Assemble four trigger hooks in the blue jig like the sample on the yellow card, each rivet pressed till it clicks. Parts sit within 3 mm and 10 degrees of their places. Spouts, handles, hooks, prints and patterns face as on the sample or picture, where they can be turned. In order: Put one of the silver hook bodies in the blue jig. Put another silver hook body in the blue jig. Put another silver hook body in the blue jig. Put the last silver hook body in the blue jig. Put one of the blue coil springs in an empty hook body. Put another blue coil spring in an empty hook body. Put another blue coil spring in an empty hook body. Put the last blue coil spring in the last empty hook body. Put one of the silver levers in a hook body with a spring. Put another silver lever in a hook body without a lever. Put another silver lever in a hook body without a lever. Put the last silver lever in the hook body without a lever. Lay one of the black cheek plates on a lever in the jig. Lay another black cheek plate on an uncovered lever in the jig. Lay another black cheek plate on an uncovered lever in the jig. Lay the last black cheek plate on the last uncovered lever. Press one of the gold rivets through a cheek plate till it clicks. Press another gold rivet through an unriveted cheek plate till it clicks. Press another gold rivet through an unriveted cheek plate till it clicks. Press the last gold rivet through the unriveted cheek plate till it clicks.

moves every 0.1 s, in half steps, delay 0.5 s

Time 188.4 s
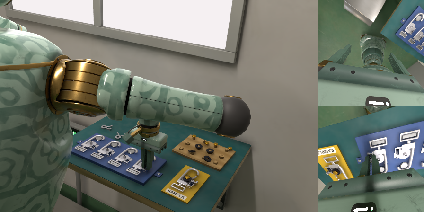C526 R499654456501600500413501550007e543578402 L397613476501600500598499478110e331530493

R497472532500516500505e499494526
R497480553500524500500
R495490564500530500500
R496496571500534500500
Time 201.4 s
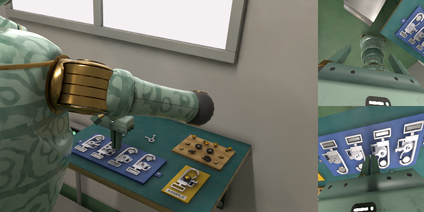C526 R472651478501600501412500547005e530589434 L397613476501600499598499478110e331530493

hold
hold
R498500500500500500510
R498500500500500500507
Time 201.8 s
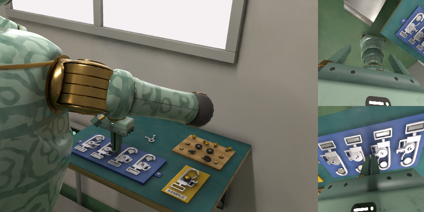C526 R472653478501600501412501547005e529589434 L397613476501600499598499478110e331530493

hold
R500498498
R500492498
R500480500
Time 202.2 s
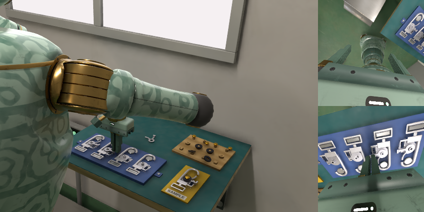C526 R472653478501600501412501547007e529590434 L397613476501600499598499478110e331530493

R501472506500496500500
R501470515500486500500
R504476531500470500503
R506482552500452500500
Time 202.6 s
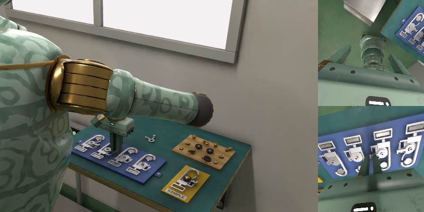C526 R472653477501600500412501547012e529590434 L397613476501600499598499478110e331530493

R507488567500438500500
R507494575500432500500
R509498575500432498500
R509498575502432498500
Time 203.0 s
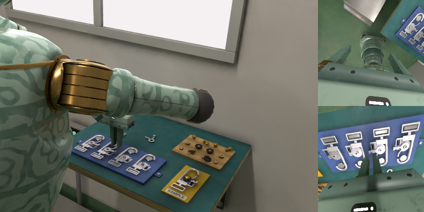C526 R472648480501600501409500541013e530587435 L397613476501600500598499478110e331530493

R507502573502432500500
R508510571500432500500
R506520560500444500500
R503530544502460500500
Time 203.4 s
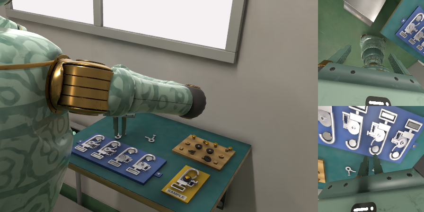C526 R474646494501600500400501497015e525587442 L397613476501600500598499478110e331530493

R503530523502478498500
R502524509502492498500
R500514500502498500500
R500506500
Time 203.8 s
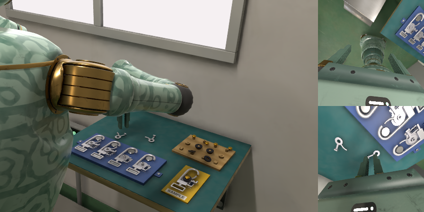C526 R476647510501600499413501450015e517590449 L397613476501600500598499478110e331530493

hold
hold
hold
R498508498
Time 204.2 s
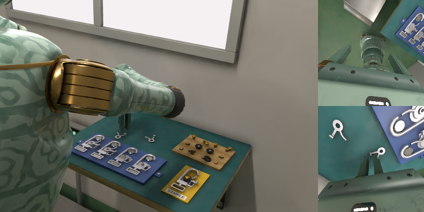C526 R476652514502600500421501439015e512593452 L397613476501600500598499478110e331530493

R500516498
R500518498
R500512500
hold
hold
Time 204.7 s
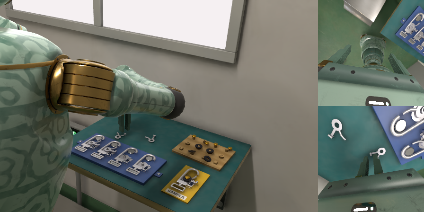C526 R476653514501600500421501438015e512594452 L397613476501600499598499478110e331530493

R500498498500500500485
hold
hold
hold
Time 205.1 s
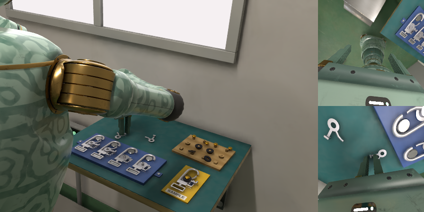C526 R476657514501600500421501438015e512595451 L397613476501600499598499478110e331530493

hold
hold
R500486500
R500470498500502500500
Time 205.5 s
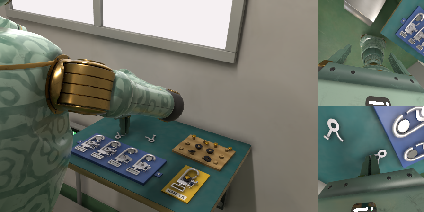C526 R476657514501600500421501438005e512595451 L397613476501600499598499478110e331530493

R503454486500510500500
R506446469500520500500
R514454444500540500500
R520468422500556500500
R523486407498566500500
R524496403498570502500
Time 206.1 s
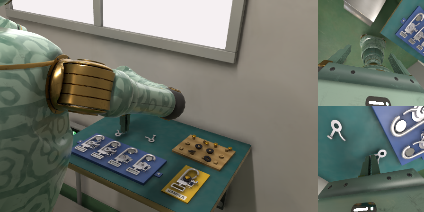C526 R476653514501600501420501440005e512594452 L397613476501600499598499478110e331530493

R522500400498572502500
R524500401498570502500
R524506403498568500500
R523512409498564500500
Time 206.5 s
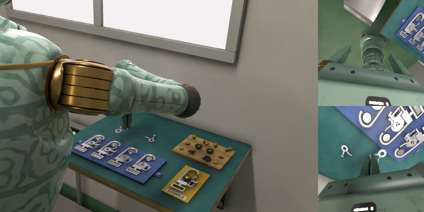C526 R480644501502600502405502468005e522588445 L397613476501600499598499478110e331530493

R516518432498548500500
R509522455498532502500
R504522478500516500500
R502518492
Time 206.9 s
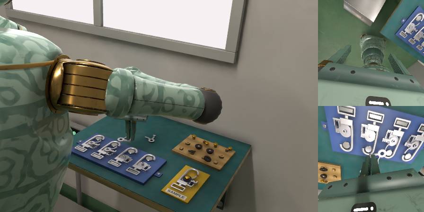C526 R485644481501600501402501518005e533585430 L397613476501600499598499478110e331530493

R500510498500500500500
R500504500
hold
hold
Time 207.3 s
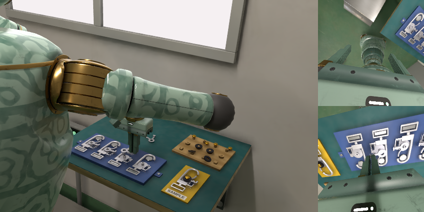C526 R488648468501600500412501548005e538583418 L397613476501600499598499478110e331530493

hold
R500500500
R500502500
R500504500
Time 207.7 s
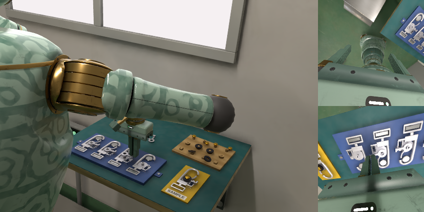C526 R488650468501600501412501548005e538584417 L397613476501600500598499478110e331530493

R498506498
R498508498
R500506500
R500506500
R500506500
hold
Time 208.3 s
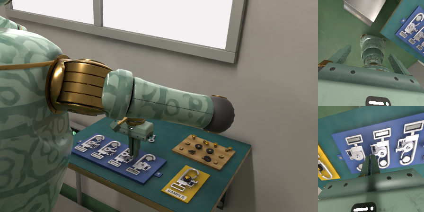C526 R488651468501600501412501548005e538584417 L397613476501600500598499478110e331530493

hold
R500500498
hold
R500500500500500500510
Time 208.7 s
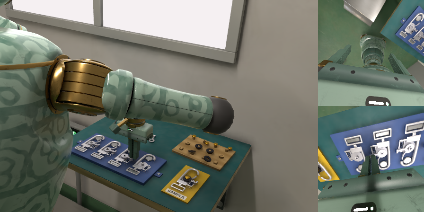C526 R488653468501600501412501548005e538585417 L397613476501600499598499478110e331530493

R500500500500500500507
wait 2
R498496498
R498486500
R500476502500502500500
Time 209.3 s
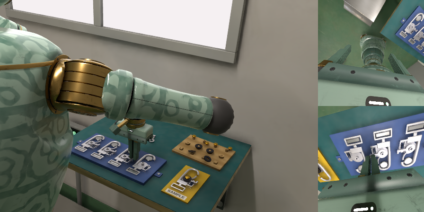C526 R488653468501600501412501548009e538585417 L397613476501600500598499478110e331530493

R504470509500510500500
R508472522500520500503
R516478542500538500500
R522486562500554500500
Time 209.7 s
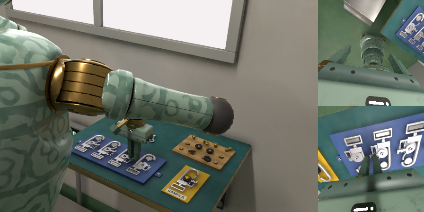C526 R488653468501600501412500548012e538585417 L397613476501600499598499478110e331530493

R526492571500564500500
R525496575500568500500
R525498575500568500500
R527500575500568500500
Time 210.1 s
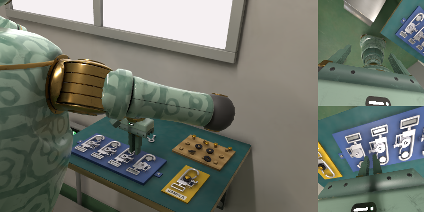C526 R489648470501600501416500554013e538583418 L397613476501600500598499478110e331530493

R527500575502568498500
R527500575502568498500
R527504575502566498500
R525512568500562498500
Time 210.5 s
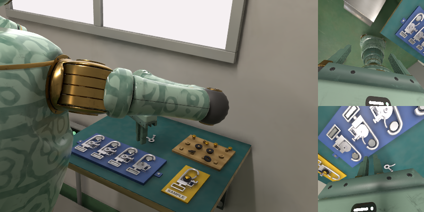C526 R494646484501600500448500585015e536582426 L397613476501600500598499478110e331530493

R518524551500546498500
R512532531502530498500
R507530514502514500500
R501518504502504500500
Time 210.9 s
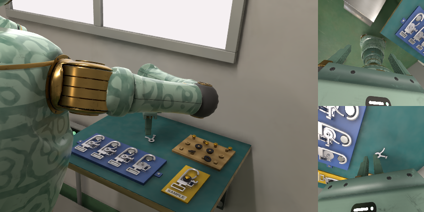C526 R500646500501600500495500600015e531583436 L397613476501600500598499478110e331530493

R500510500
hold
hold
hold
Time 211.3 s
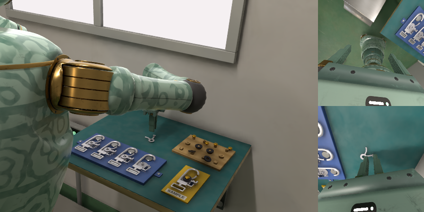C526 R504650512501600499530500595015e525584444 L396613476501600500598499478110e331530493

R500508500
R500516500e497502504
R498516500
R500510500
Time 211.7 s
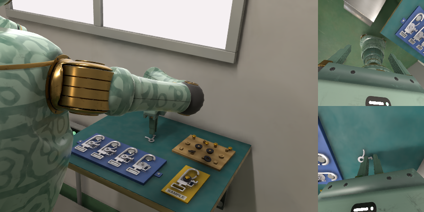C526 R504653512501600500532500595015e524586444 L397613476501600500598499478110e331530493

hold
hold
hold
R498500498500500500485
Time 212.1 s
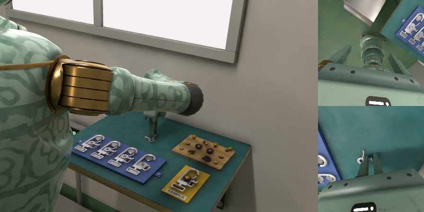C526 R504656512501600500532500595015e524586444 L397613476501600499598499478110e331530493

hold
hold
R500500500
hold
hold
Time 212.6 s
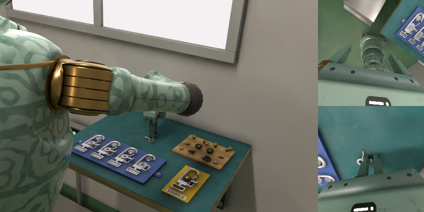C526 R504657513501600500532499595015e523587444 L397613476501600500598499478110e331530493

R500486500
R500470498500502500500
R500452488500510500500
R499446473500522500500
R499454455500540500500
R499470436500558500500
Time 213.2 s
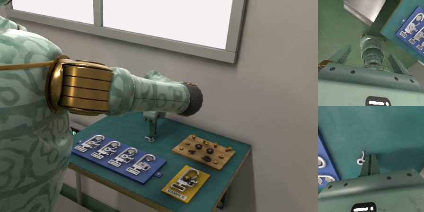C526 R504656512501600500532500595005e523587444 L397613476501600499598499478110e331530493

R499484424498568500500
R500494420498572502500
R500500420500574502500
R498500420500574502500
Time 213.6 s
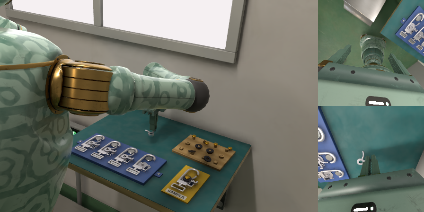C526 R504647509501600501542499591005e527582442 L397613476501600499598499478110e331530493

R498500418498574502500
R498500420498574502500
R500500420500574500500
R500502420500574500500
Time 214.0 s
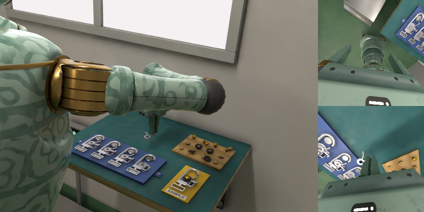C526 R504644493502600501580498560005e535578431 L397613476501600499598499478110e331530493

R498506422500572502500
R498510428498566502500
R499516445498550502500
R499522465500532500500
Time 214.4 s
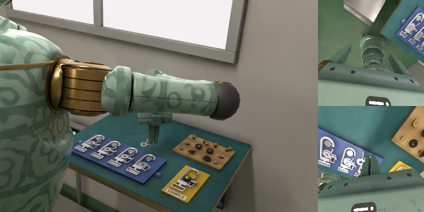C526 R504644477501600501600499510005e540575418 L397613476501600499598499478110e331530493

R499522484500516500500
R499518496
R500510500
hold
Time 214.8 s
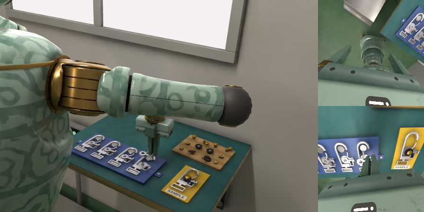C526 R503646461501600500592499461005e543572405 L397613476501600499598499478110e331530493

hold
hold
R500500500
R500502500500498500500
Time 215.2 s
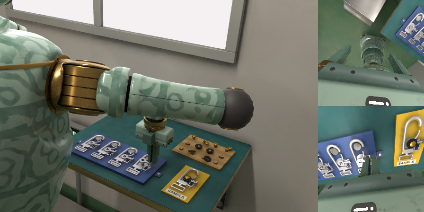C526 R503650458501600500587499451005e543573402 L397613476501600499598499478110e331530493

R500504500
R500506500
R500506500
R500506498
R500506498
R500506500
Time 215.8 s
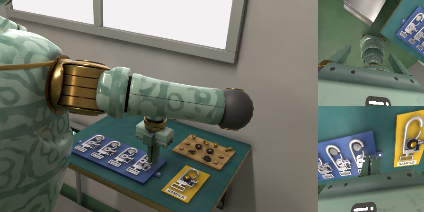C526 R503651458501600500588499452005e543573402 L397613476501600500598499478110e331530493

R500506500
hold
hold
hold
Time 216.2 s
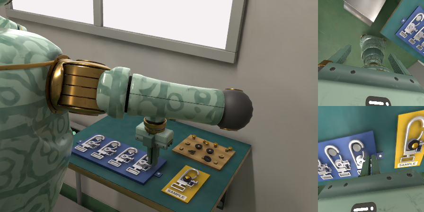C526 R503652458501600500588499452005e543574403 L397613476501600499598499478110e331530493

R500498500500500500510
R500498500500500500507
hold
hold
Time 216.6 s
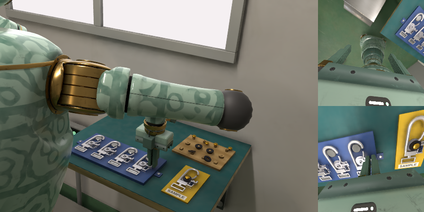C526 R504653458501600500588499452005e543574403 L397613476501600500598499478110e331530493

R498494498
R498482498
R505472503500498500500
R514470511500492500500
R530476524500484500525
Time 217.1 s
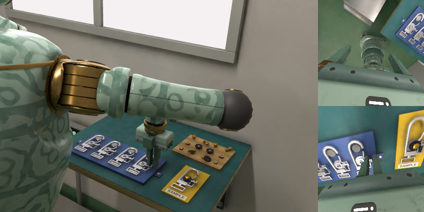C526 R504653458501600500588499452012e543574403 L397613476501600499598499478110e331530493

R551482539500474500500
R565488550500466500500
R570496555500462500500
R570498555500462498500
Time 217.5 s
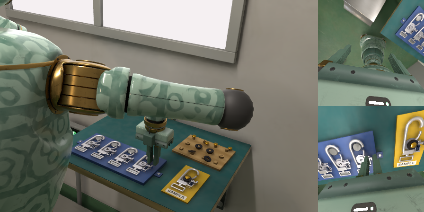C526 R504650458501600500588499453012e543573402 L397613476501600500598499478110e331530493

R572498556500462498500e497498532
R574498558500460498500e495502536
R572498558500460498500e492508539
R571502553500462500500e490510541
